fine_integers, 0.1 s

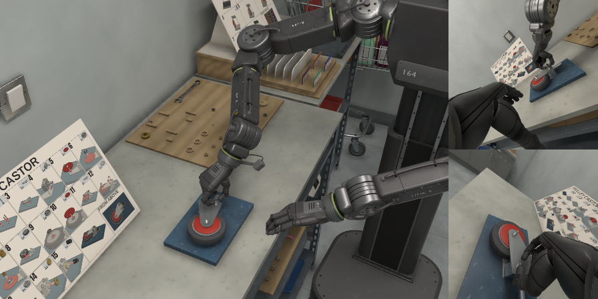R 553 -395 64, 0 0 -100, 91 -42 -1, 5, tips 15 26 90, 16 49 91, 5 38 53, -9 36 47, -18 35 43. L 589 -168 116, 12 -27 -96, -41 87 -29, 81, tips 13 10 103, 18 -89 104, 3 -90 105, -11 -90 102, -24 -88 86. Base. Camera 1316 101 938, -68 -41 -61, -52 85 0
55343,-39514,6428,-26415,-16928,47,486,1457,2593,9030,1557,4897,9140,550,3779,5309,-878,3568,4696,-1826,3490,4318,58853,-16778,11648,-6616,29737,-4446,8060,1265,1040,10328,1773,-8906,10425,334,-8955,10524,-1054,-9009,10211,-2366,-8788,8574,0,0,0

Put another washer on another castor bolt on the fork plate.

55377,-39502,5612,-26428,-16922,57,0,1540,3315,8712,1666,4239,8798,552,3782,5301,-896,3590,4666,-1792,3487,4317,58864,-16770,11640,-6619,29738,-4449,8060,1263,1036,10330,1774,-8905,10425,334,-8955,10525,-1055,-9011,10210,-2367,-8788,8574,11,4,0
